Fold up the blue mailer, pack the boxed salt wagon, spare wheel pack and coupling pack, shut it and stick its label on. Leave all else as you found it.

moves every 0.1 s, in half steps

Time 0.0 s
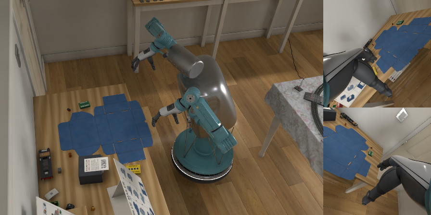C545 R499803632500600500401500489096t515488623i521606624m504606625e513778703 L530807533500600500599500511096t515512623i521394624m504394625e600806506

hold
Lm500502500
Li498500500m500519499
Li496500500m500544485
Li495500500m501556462
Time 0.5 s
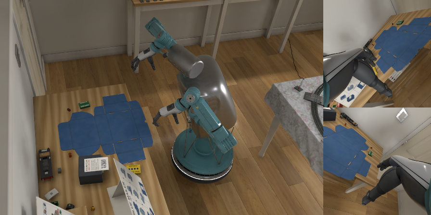C545 R499803632500600500401500489096t515488623i521606624m504606625e513778703 L530807533500600500599500511087t515512623i519395624m504425619e600806506

Li496500500m502544456
Lm502520467
hold
Lm500502493
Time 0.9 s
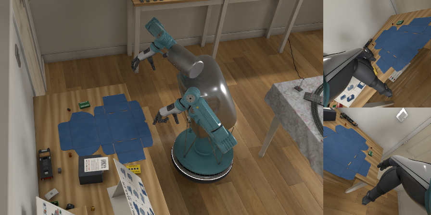C545 R499803632500600500401500489096t515488623i521606624m504606625e513778703 L530807533500600500599500511072t515512623i516395624m506456579e600806506

Lm500500495
Rm500498500 Lm500500496
Ri498500500m500481499
Ri496500500m500456485
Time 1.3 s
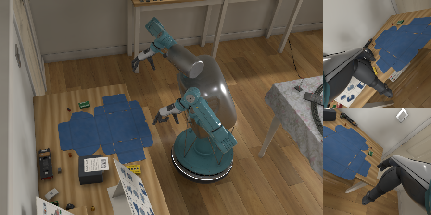C545 R499803632500600500401500489096t515488623i520606624m504596625e513778703 L530807533500600500599500511072t515512623i516395624m506456574e600806506

Ri495500500m501444462
Ri496500500m502456456
Rm502480467
Rm501495485
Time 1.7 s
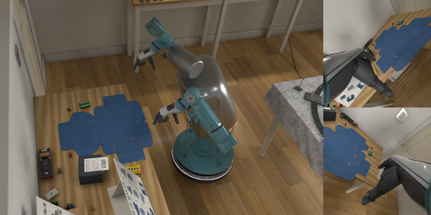C545 R499803632500600500401500489072t515488623i516605624m506544583e513778703 L530807533500600500599500511072t515512623i516395624m506456574e600806506

Rm501498493
Rm500500495
R500498500 L500498500
R503490500e500496497 L503490500e504490501
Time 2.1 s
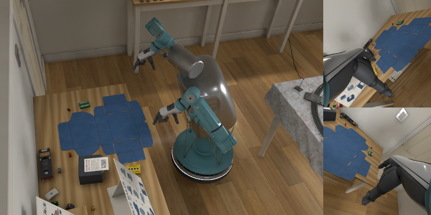C545 R499803632500600500401500489072t515488623i516605624m506544575e513778703 L530807533500600500599500511072t515512623i516395624m506456574e600806506

R504480501e500490497 L504480501e509478502
R504470501e502482497 L504472501e513466503
R503464500e507474498 L502466501499500502500e515458504
R501458498499500502500e510468497 L500458500e518448506
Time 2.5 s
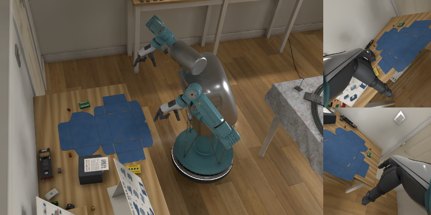C545 R500797632500600500401500489072t515488623i516605624m506544574e513774702 L531801533500600500599500511072t515512623i516395624m506456574e603799507

R502450501e512464497 L503450500e518440509
R502450501e514462498 L503448500e518440509
R500454500e514462498 L500452500e517442508
R500456500502500501500e516462499 L500456500e515446507
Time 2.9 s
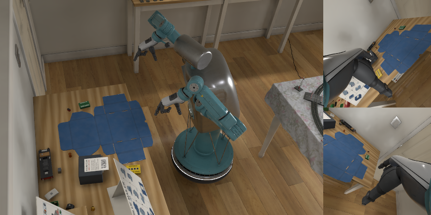C545 R501786632499600499401499489072t515488623i516605624m506544574e516766702 L531790533499600499599501511072t515512623i516395624m506456574e607786509

R500462500e513464500 L500462500e513452503
R500458500e514462501 L500458500e515450504
R500458500e514462501 L500458500e514448505
R502462501e513464503 L502462501e512452504
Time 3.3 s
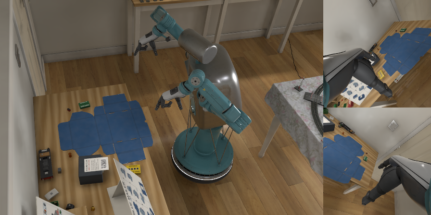C545 R501776632499600500401499489072t515488623i516605624m506544574e520757702 L531780533499600499599501511072t515512623i516395624m506456574e610774510

R500460500e513464500 L500460500502500501500e512452504
R498458499e514462501 L500458500e512450504
R500458500e514460501 L500456500e511446506
R500460500e514462501 L500460500e511446506
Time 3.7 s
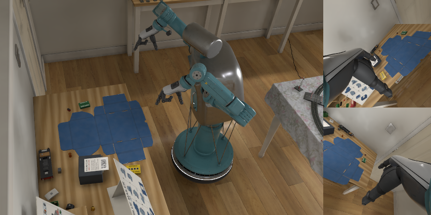C545 R501768632499600500401499489072t515488623i516605624m506544574e523749702 L531772533499600500599501511072t515512623i516395624m506456574e612763511

R500462500e513464500 L500462500e509450505
R500462500e513464500 L498462499e508452503
R498460499e513462500 L498460499e509450505
R498456499e513460500 L500456500e508446506
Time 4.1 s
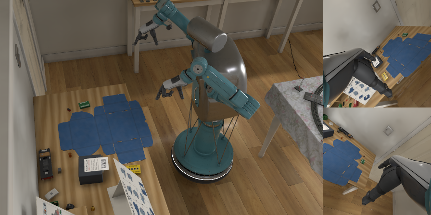C545 R501759632499600500401499489072t515488623i516605624m506544574e525741701 L531764533499600500599501511072t515512623i516395624m506456574e614752512

R500456500e513460500 L499456502e508446506
R500460500e512462501 L499462502e508450503
R497460500e513460500 L498460499e508450503
R497460500e513460500 L498460499e506450505
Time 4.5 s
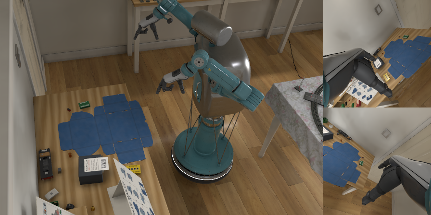C545 R500749632499600500401499489072t515488623i516605624m506544574e528732701 L531753533499600500599501511072t515512623i516395624m506456574e616741513

R500460500e513462500 L500458500e505450506
R500464500e510464500 L500462500e505454504
R497462500e511462499 L498462499e503452502
R497460500498500499500e511460499 L498460499500500500500e502450504
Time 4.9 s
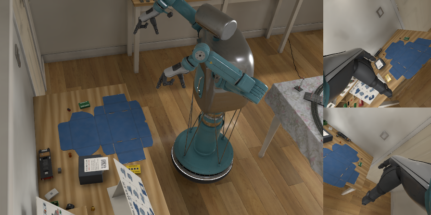C545 R500741632499600500401499489072t515488623i516605624m506544574e531724701 L531745533499600500599501511072t515512623i516395624m506456574e617730514

R498460499e510462497 L497458500e502450504
R498464499e508464499 L497464500e502454501
R497472500e507466501 L497474500500500500500e504458498
R497482500e504476501 L498482499e501472498
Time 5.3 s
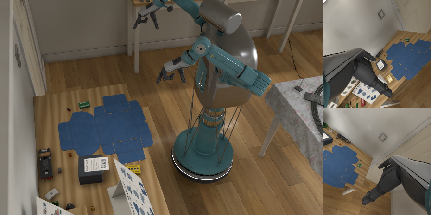C545 R500734632499600500401499489072t515488623i516605624m506544574e533716701 L530738533500600500599500511072t515512623i516395624m506456574e617720515

R497492500501500498500 Le498486499
hold
L499498502500500500500
hold
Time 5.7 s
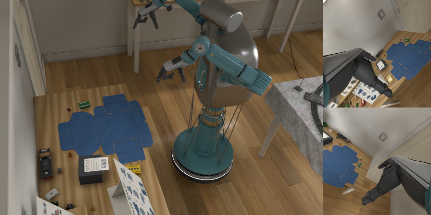C545 R499734632500600500401500489072t515488623i516605624m506544574e533715701 L530738533500600500599500511072t515512623i516395624m506456574e617718515

hold
hold
B503500502
B514502510
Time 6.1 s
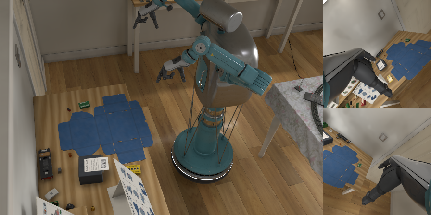C545 R499733631500600500401500489072t515488623i516605624m506544574e532715701 L530737533500600500599500511072t515512623i516395624m506456574e617718515

L498500499 B529505521
B542507530
B550508536
B552509537
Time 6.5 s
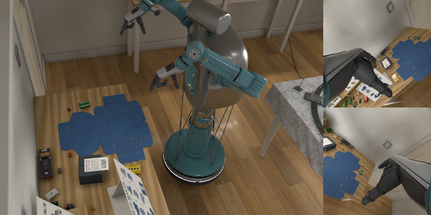C545 R481733614500600500402500479072t515488623i516605624m506544574e511715688 L521738519500600500598500521072t515512623i516395624m506456574e612718510

B547508534
B537507527
B524504518
hold
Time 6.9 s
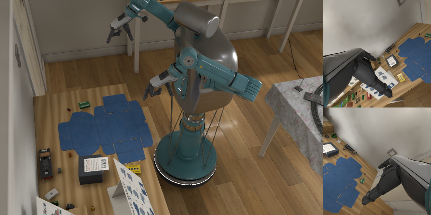C545 R469734599501600501404501472072t515488623i516605624m506544574e490715674 L516738507500600500596500528072t515512623i516395624m506456574e606718505

hold
hold
hold
hold
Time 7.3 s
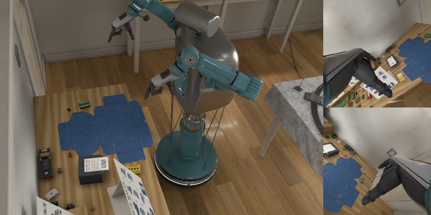C545 R470733600500600500404500472072t515488623i516605624m506544574e491715674 L517737508500600500596500528072t515512623i516395624m506456574e606718505

hold
hold
hold
hold
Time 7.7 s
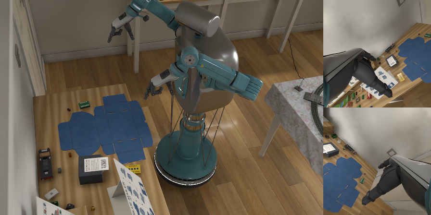C545 R470733600500600500404500472072t515488623i516605624m506544574e491715674 L517737508500600500596500528072t515512623i516395624m506456574e606718505

hold
hold
L501500499
L500502494501500501500
L501504486504502504500
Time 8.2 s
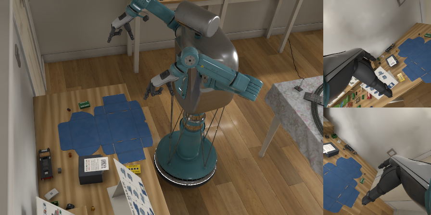C545 R470733600500600500404500472072t515488623i516605624m506544574e491715674 L517738508499600500596501528072t515512623i516395624m506456574e606719505

L501506475510502508500e508528485
L503510465512504511500e511538482
L502516458514506512500e508550476
L497526455516508515500e504562472
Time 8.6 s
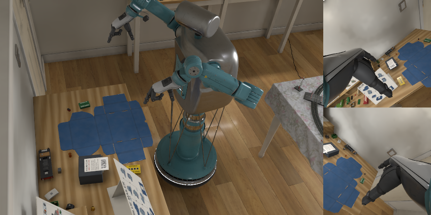C545 R470733600500600500404500472072t515488623i516605624m506544574e491715674 L517740501492599509597505525072t515512623i516395624m506456574e608727501

L491534451518510516500e500570470
L484544452519512518500e492580470
L472552458520514519500e482586471
L458560468520518522500e466592471
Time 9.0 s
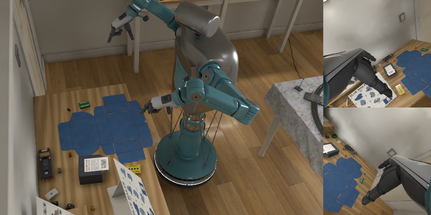C545 R470733600500600500404500472072t515488623i516605624m506544574e491715674 L513749492480595525597515518072t515512623i516395624m506456574e606744494

L443566482517522522500
L426570499516526523500e440592482
L411570518515528522500e423586489
L395564542510530523500e408578497
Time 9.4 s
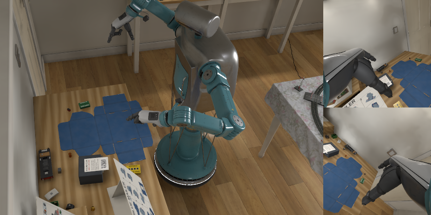C545 R470733600500600500404500472072t515488623i516605624m506544574e491715674 L497763492471586541595531503072t515512623i516395624m506456574e593764490

L386558565506534522500e395568506
L382550588500536521500e389552514
L390576605492540510500e391540523
L414620616483546494500e398532530
